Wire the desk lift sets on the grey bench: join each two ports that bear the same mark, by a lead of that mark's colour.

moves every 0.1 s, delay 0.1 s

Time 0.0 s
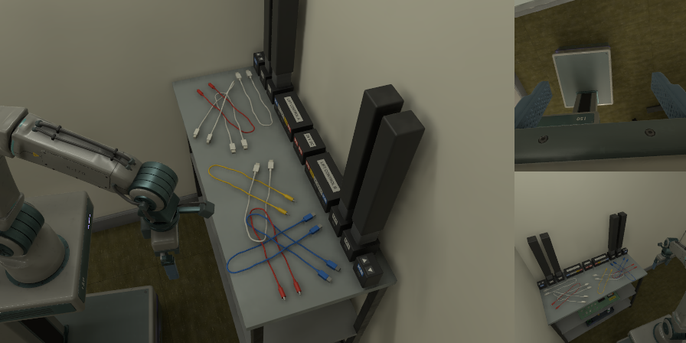C551 R457716369500600499516499401110e373639391

hold
R503500503500499499500
R515500513502496494500
R534499531505492486500
R549495548507488479500
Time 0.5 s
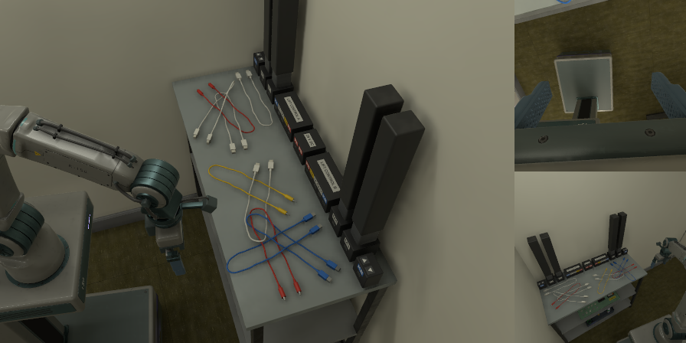C551 R462716373507600502520500402110e374639392

R555490559507487476500
R550485560508489476500e502500500
R539484551507491479500e500500498
R523488531505495486500
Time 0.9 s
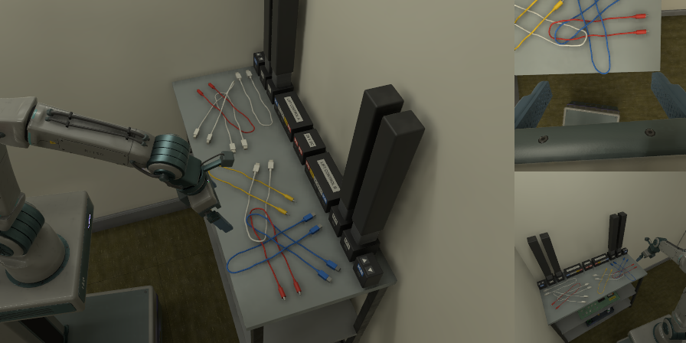C551 R484711398538591516537501407110e375639393

R510494515
R503498504501499498500
hold
hold
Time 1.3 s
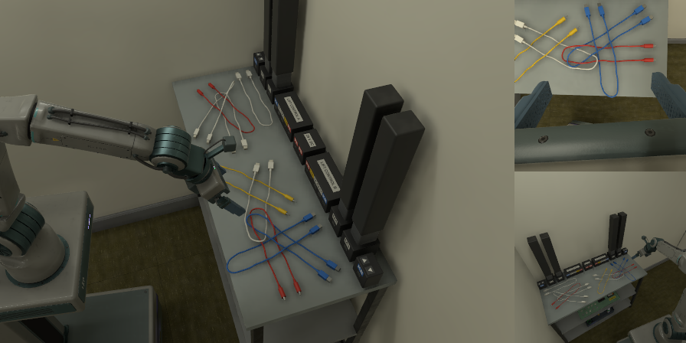C551 R488709403545587520540500408110e376639392

hold
B505500507
B515500520
R501501501 B526501537
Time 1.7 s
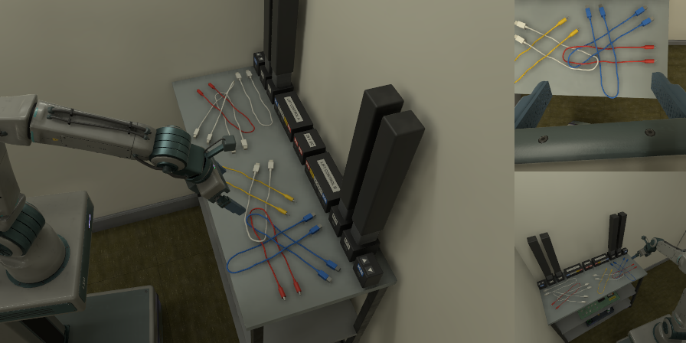C551 R489709405545587521541500409110e376639393

B536502551
R501500502 B543502561
B549503566
B552503571
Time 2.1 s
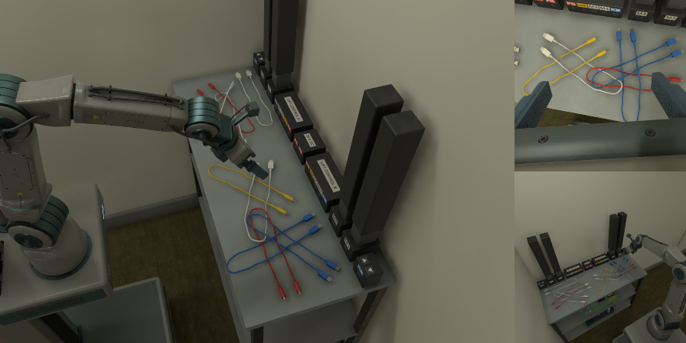C551 R502709432541587527555500417110e390639401

R500501501 B552504572
R499500501 B549503567
B543503559
B536502549
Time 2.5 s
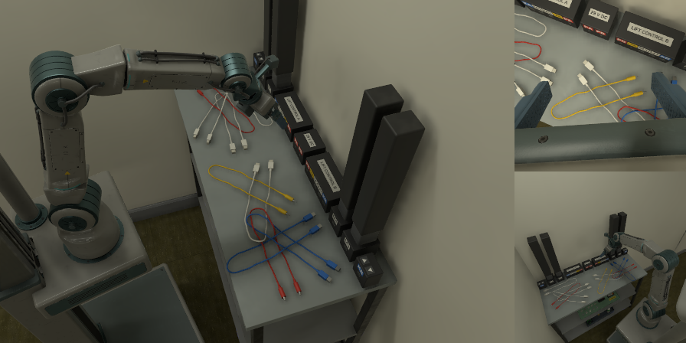C551 R511709472534587535572500430110e409639417

B528502538
R500499498 B517501522
hold
hold
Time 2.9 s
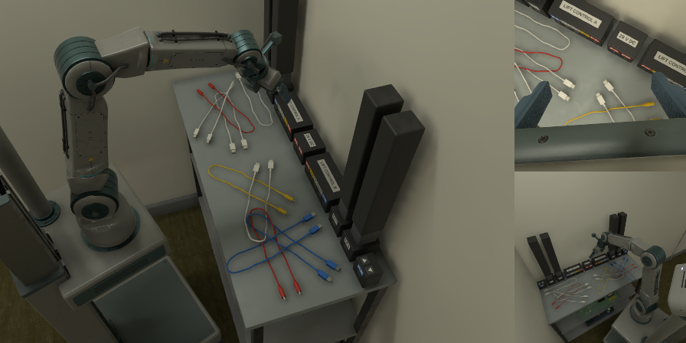C551 R513709491531587539578500438110e418639428

R499499498
hold
hold
hold
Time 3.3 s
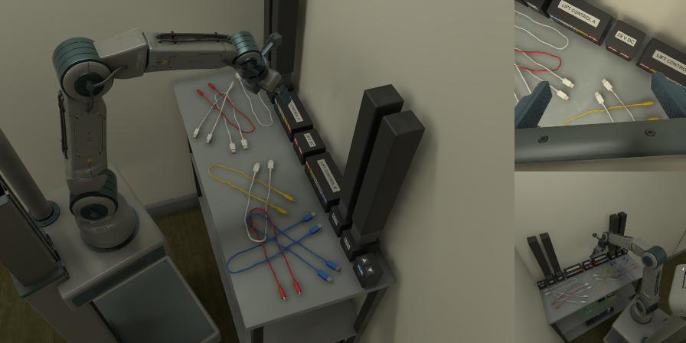C551 R513709489531587539578500437110e418639428

hold
hold
hold
hold
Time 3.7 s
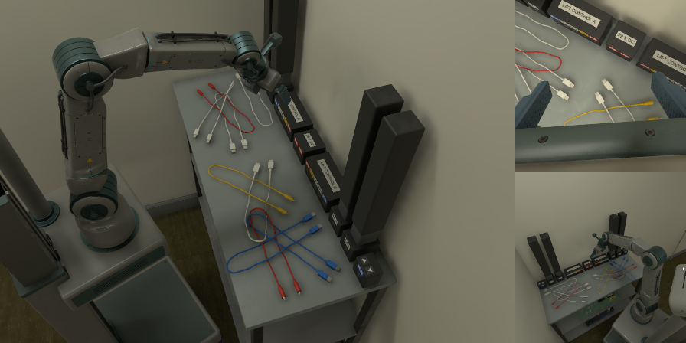C551 R513709490531587539578500438110e418639428

hold
R498500502
R493501506499501501500
R487502511499502501500
R482503516499502501500
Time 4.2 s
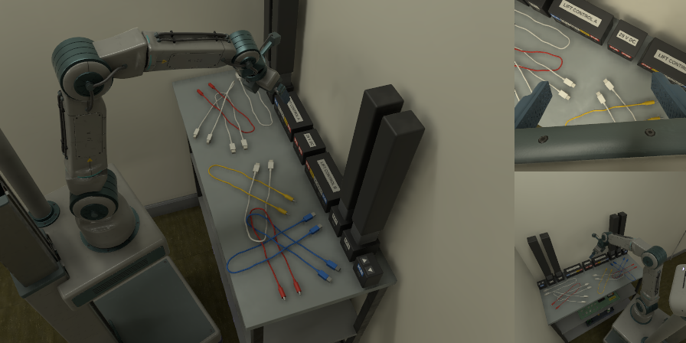C551 R511709491531587538578500437110e417639428

R477503519498503501500
R473503521498504502500
R471502521498504501500e486498505
R471501519499503501500
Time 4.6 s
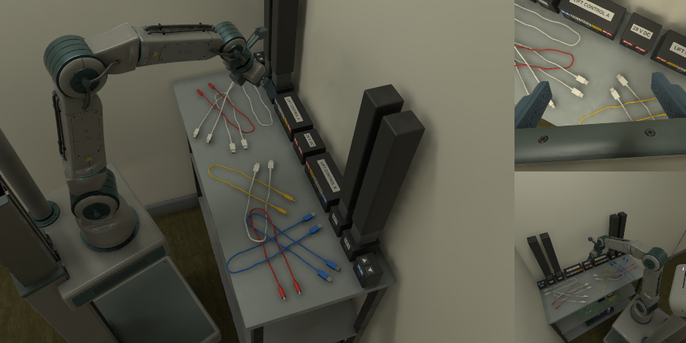C551 R502710499531589535575500434110e414639429

R470501519499503501500
R475501515499504500500
R480501512500503500500
R485500508
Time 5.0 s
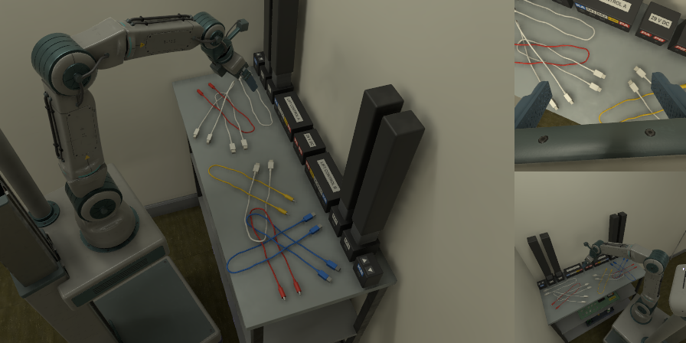C551 R490711507532589532571500430110e408638430

R491500505
R496500502
R499500500500500500500
hold
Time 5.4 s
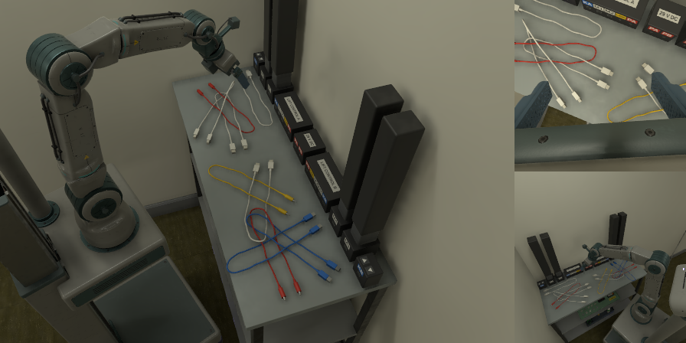C551 R485711509532589532570500429110e407638429

hold
R510508485499508501500
R519518470499516501460
R524529461499521502460
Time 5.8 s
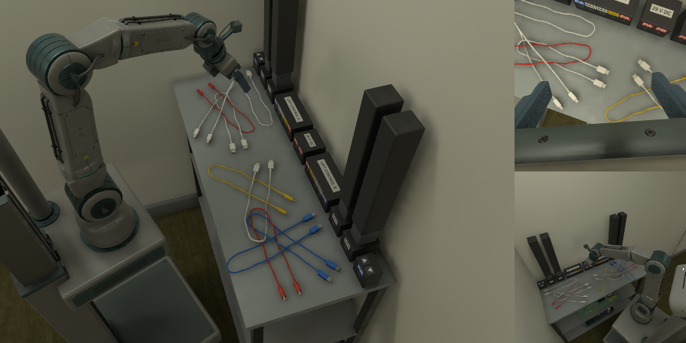C551 R488713505534590528564500423110e407638429

R525538459499523502460
R525543458498524502464
R525544458498524503500
R525544459499524503500
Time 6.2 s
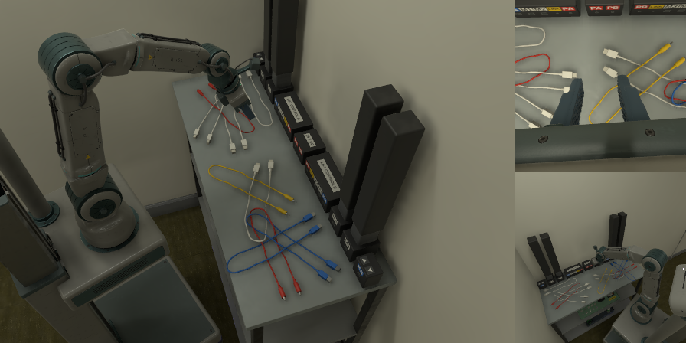C551 R499730487538591514534500406034e411638431

R525545459499524503500
R524545460499524502500
R523545460500524502500
R523546461500524503500
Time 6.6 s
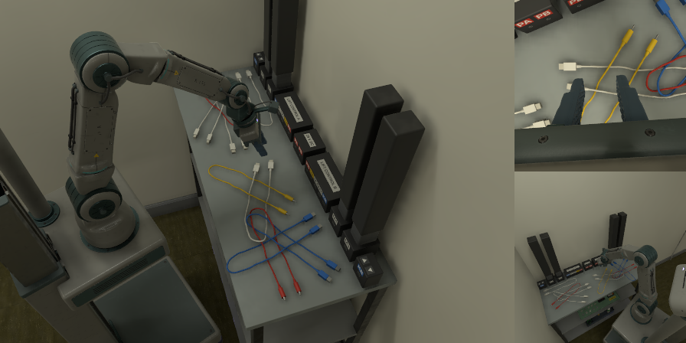C551 R509750469537593499498500400034e423642436

R523546461500524503500
R523547463501524502500
R522547464501523502500
R517540471500519502500
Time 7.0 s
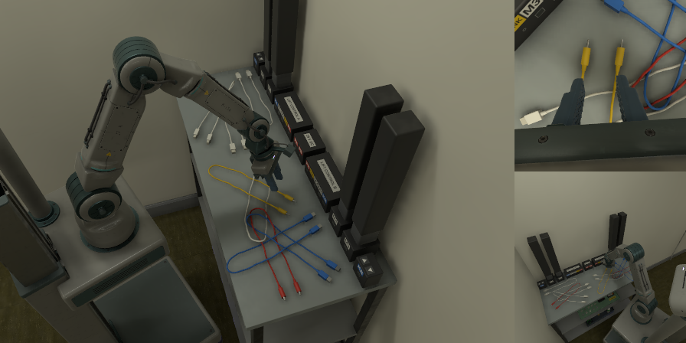C551 R519771452530595488462500407034e440650444

R511531481500514501500
R505516491501508500500
hold
R500500500500500500500
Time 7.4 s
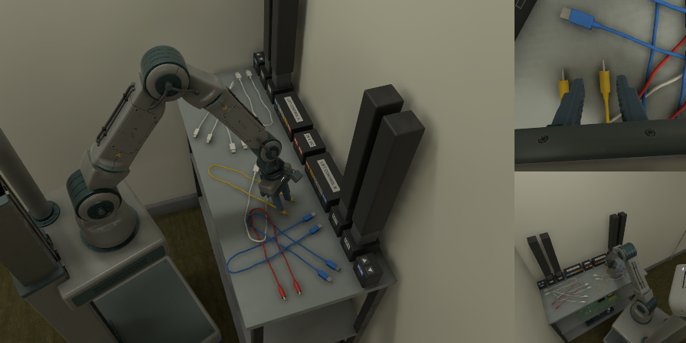C551 R524782445526595484446500416034e452658448

hold
R500501500500500501490
R497507499502500504500
R495515499504500506500
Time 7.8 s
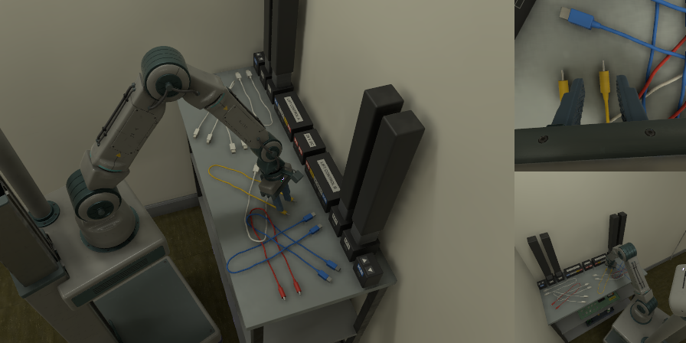C551 R523782445525596484446500416025e452659448

R497516499503501505500
R499513499
R499508500
R500504500
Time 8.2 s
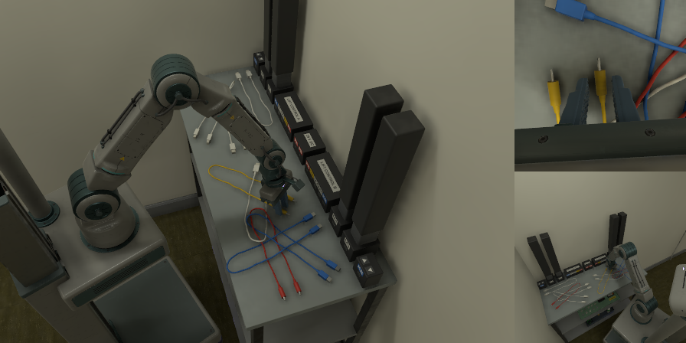C551 R522789445519597487446500416024e457662445

hold
hold
R500500500500500500476
hold
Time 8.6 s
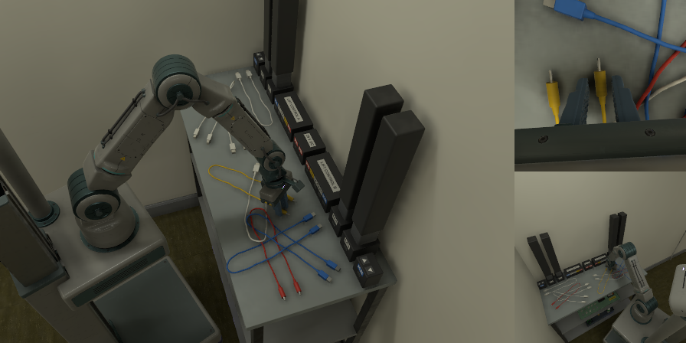C551 R522789445519597487446500416024e458662445

hold
hold
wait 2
R500490500
R499481502500499500500
